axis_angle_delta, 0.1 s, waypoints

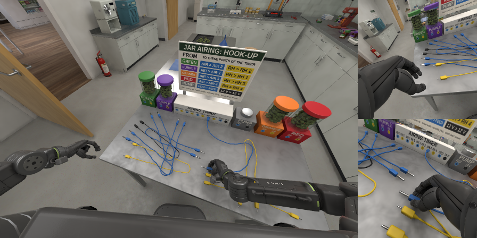R 338 -142 14, 7 37 -93, 98 -19 0, 8, tips 13 30 104, 19 51 105, 4 51 104, -8 34 51, -18 33 46. L 331 400 141, 4 -37 -93, -100 -9 -1, 21, tips 13 -22 105, 20 -56 106, 5 -56 105, -8 -34 56, -18 -33 50. Base. Head 4 50. Camera 128 7 655, 64 4 -77, 7 -100 0

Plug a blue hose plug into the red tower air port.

right position: 0.6 -2.5 7.1; rotation: 0.11 0.98 -0.19 0.2; gripper: 0.0; thumb: 0.1 1.9 -0.8; index: 0.0 -1.1 -0.4; middle: 0.0 -0.9 -0.4; ring: 0.0 0.0 -0.2; little: 0.0 0.1 -0.3
left position: 0.1 0.0 0.0; gripper: 2.1; thumb: 0.0 0.0 0.0; index: 0.0 0.0 0.0; middle: 0.0 0.0 0.0; ring: 0.0 0.1 0.0; little: 0.1 0.0 0.0
base: 0.0 0.0 0.0
